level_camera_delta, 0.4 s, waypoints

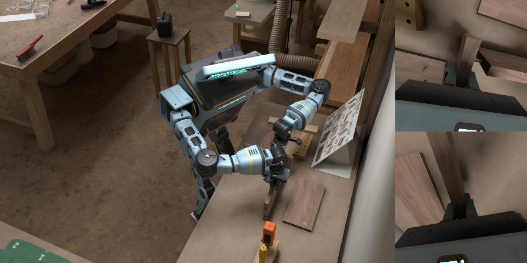R 286 1442 1162, 0 100 0, -91 0 41, 18. L 332 1442 1336, 0 100 0, -42 0 -91, 18. Base. Camera 2312, -3 68 73, 100 5 0

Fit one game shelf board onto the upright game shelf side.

R502501506500500500482 L500500500499500500482 B500500500
